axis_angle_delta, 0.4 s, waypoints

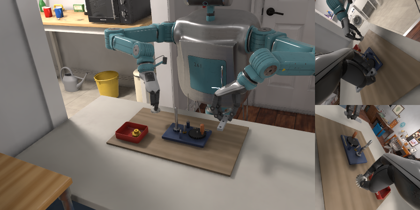R 560 -27 81, 0 0 -100, 71 70 0, 4, tips 15 32 124, 16 59 125, 6 44 64. L 546 257 105, 17 2 -98, -14 99 0, 13, tips 15 -31 124, 21 -58 126, 4 -59 125. Base. Camera 1330 564 614, -70 -53 -48, -57 82 -7

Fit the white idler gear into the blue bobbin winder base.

right position: 1.2 5.7 7.3; rotation: -0.24 0.28 -0.93 0.9; gripper: 0.0; thumb: 0.2 1.5 -0.5; index: 0.2 -1.4 -0.5; middle: 0.0 0.1 -0.2
left position: 0.0 0.0 0.0; gripper: 0.0; thumb: 0.0 -1.7 -0.5; index: 0.0 1.3 -0.5; middle: 0.0 0.6 -0.3
